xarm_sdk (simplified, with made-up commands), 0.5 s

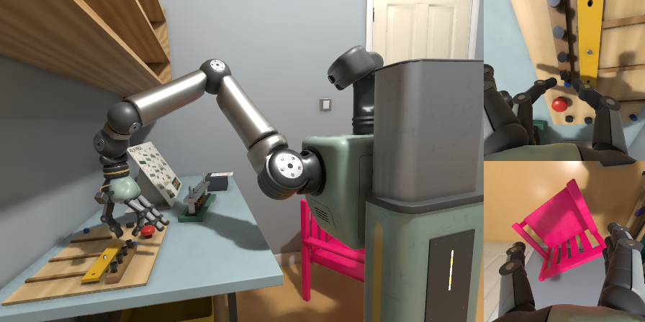R 485 -429 134, 0 0 -100, 0 100 0, 126, tips 0 -75 145, 23 74 147, 0 74 147, -23 74 147. L 178 636 75, -1 -4 -100, 33 94 -4, 24, tips 0 22 145, 23 -102 129, 0 -20 147, -23 -97 134. Base. Camera -491 492 338, 95 -26 -15, -27 -96 -6
right.set_servo_cartesian([485.3, -429.2, 134.1, 180.0, -0.1, -180.0])
right.set_gripper_position(850)
right.move_thumb(0.0, -75.3, 145.1)
right.move_index(23.0, 73.6, 146.7)
right.move_middle(0.0, 73.6, 146.7)
right.move_ring(-23.0, 73.6, 146.7)
left.set_servo_cartesian([178.4, 636.5, 74.9, -177.6, 0.0, 160.9])
left.set_gripper_position(163)
left.move_thumb(0.0, 22.2, 144.9)
left.move_index(23.0, -101.8, 129.1)
left.move_middle(0.0, -19.7, 146.6)
left.move_ring(-23.0, -97.5, 133.6)
base.move(0.0, 0.0, 0.0)

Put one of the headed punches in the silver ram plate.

right.set_servo_cartesian([485.3, -429.1, 134.1, 179.9, -0.1, -180.0])
left.set_servo_cartesian([177.9, 635.9, 57.7, -177.6, 0.0, 160.9])
left.set_gripper_position(161)
left.move_thumb(0.0, 22.6, 144.5)
left.move_index(23.0, -101.9, 128.9)
left.move_middle(0.0, -20.0, 146.7)
left.move_ring(-23.0, -102.2, 129.0)
